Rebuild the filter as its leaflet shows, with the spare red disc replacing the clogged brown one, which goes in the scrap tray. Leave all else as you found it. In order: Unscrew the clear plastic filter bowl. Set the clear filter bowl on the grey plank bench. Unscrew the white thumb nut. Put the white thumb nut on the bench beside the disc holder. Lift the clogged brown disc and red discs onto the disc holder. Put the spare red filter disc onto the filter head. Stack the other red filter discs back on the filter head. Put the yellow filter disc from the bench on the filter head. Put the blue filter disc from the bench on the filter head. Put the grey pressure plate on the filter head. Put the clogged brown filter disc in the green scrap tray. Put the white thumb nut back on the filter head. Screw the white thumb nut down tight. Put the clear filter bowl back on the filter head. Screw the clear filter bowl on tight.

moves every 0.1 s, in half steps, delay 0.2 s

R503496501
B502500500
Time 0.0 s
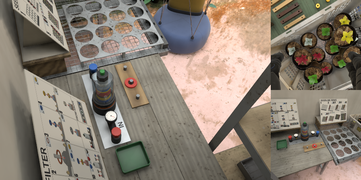C556 R415674631500600500598500479152t500408677i515590678m485590678e471588727

B506501502
R503498501 B512503503
B518505505
B524506506
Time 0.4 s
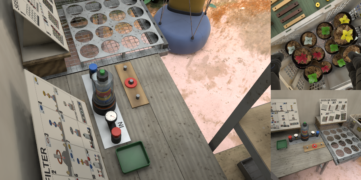C556 R415674628500600500598500479152t500408677i515590678m485590678e471588723

B530508508
B536509510
B541510511
B546512512
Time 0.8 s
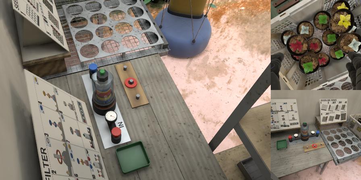C556 R418674610500600500598500481152t500408677i515590678m485590678e471588707

B551513514
B555514515
B558515515
B561516516
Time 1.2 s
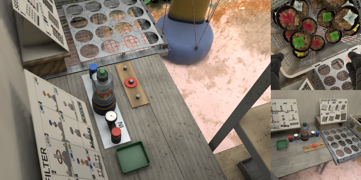C556 R423674580500600500599500485152t500408677i515590678m485590678e473588679

B563517517
B565517518
B566517518
B567517518
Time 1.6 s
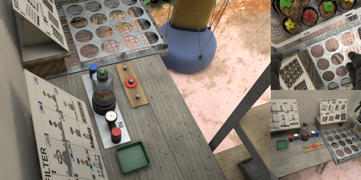C556 R432674542500600500599500490152t500408677i515590678m485590678e477588644

B567518518
B566518518
B565517518
B564516518
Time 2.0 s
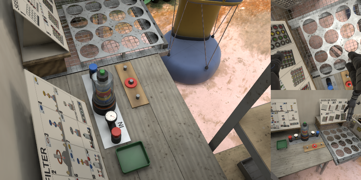C556 R443674502500600500600500495152t500408677i515590678m485590678e483588606

B562516517
B559515516
B555514515
B551513514
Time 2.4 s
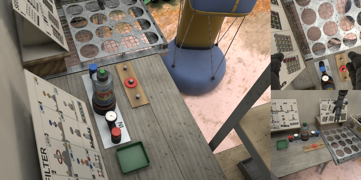C556 R456674466500600500600500500152t500408677i515590678m485590678e490588572

B547512512
B542511511
B537510510
B532508509
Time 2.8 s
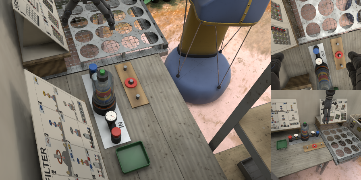C556 R466674439500600500600500504152t500408677i515590678m485590678e496588546

B526506507
B520505505
B514504503
B507502502
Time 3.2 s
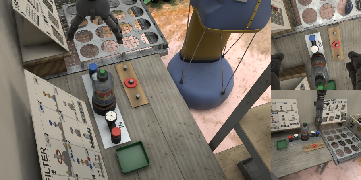C556 R473674423500600500600500506152t500408677i515590678m485590678e501588531

hold
hold
hold
hold
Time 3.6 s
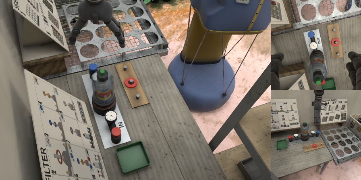C556 R474674421500600500600500506152t500408677i515590678m485590678e501588529

R504494491500516500500t500504500i500496500m500496500e516486483
R506488486500532500500t500512500i500488500m500488500e535470473
R507486478500538500500i500489500m500489500e543466466
R507490474498538501500t500510499i500490499m500490499e538474465
